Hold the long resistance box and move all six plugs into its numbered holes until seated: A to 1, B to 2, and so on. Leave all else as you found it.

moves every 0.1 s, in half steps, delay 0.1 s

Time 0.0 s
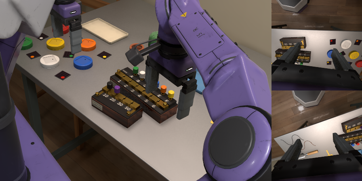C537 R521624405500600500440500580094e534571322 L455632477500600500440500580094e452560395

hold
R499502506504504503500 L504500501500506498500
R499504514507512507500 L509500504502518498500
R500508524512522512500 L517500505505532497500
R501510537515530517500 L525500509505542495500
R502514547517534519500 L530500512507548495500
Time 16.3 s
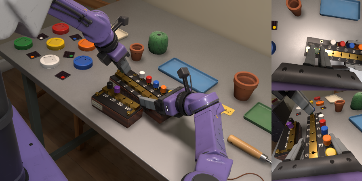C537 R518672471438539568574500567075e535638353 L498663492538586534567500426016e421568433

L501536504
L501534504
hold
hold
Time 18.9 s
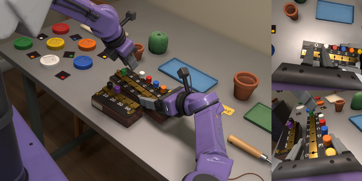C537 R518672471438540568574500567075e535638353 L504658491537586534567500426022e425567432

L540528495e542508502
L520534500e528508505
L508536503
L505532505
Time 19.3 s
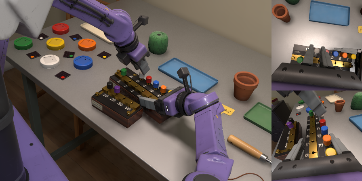C537 R518672471438540568574500567075e535638353 L512661489537587534567500426022e433568432

L503528505
hold
hold
hold
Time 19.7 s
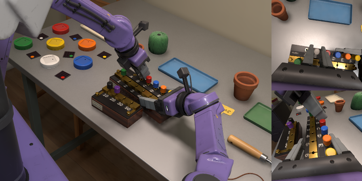C537 R518672471438540568574500567075e535638353 L512665489537586534567500426022e435569433

L501506504500498500478
hold
hold
hold
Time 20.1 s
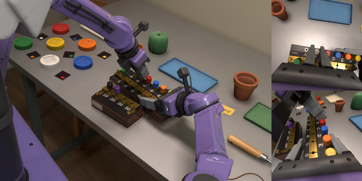C537 R518672471438540568574500567075e535638353 L512665489537586534567500426016e436569433

hold
hold
L501496504
L501488504
L501486504
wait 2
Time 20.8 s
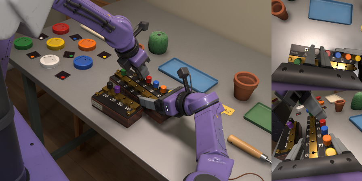C537 R518672471438540568574500567075e536638352 L512665489537586534568500426016e435569433

hold
hold
L501484504
L501478504
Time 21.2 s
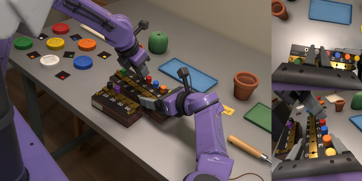C537 R518672471438540568574500567075e536638352 L512664489537587534568500426016e435569433

L501474504
L497482504
L482494497
R501524504 L465500490
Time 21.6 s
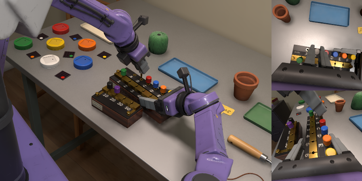C537 R518672471438540568574500568075e535638353 L512659489537586535568500426016e433568432

L452508485
L452512487
L465514492
hold
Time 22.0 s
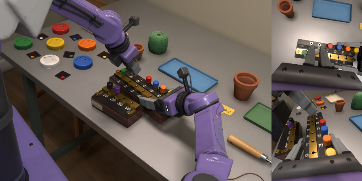C537 R518672470438540568574500568075e535638353 L505660486538586535568500426016e428565429

hold
hold
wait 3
L501508504
L501512504
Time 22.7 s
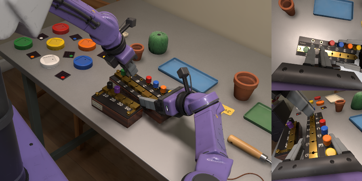C537 R518672471438540568574500567075e535638353 L503660486537586534568500426016e426565429

L501518504
L503518505
L503514505
L501510504
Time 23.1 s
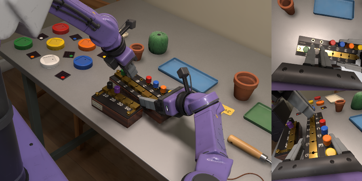C537 R518672471438540568574500567075e535638353 L503662486537586534568500426016e427565429

hold
hold
hold
L501518504
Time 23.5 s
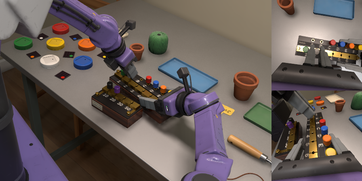C537 R518672471438540568574500567075e535638353 L503662486538586535568500426016e428565429

L501528504
L501536504
L501538504
L501536504
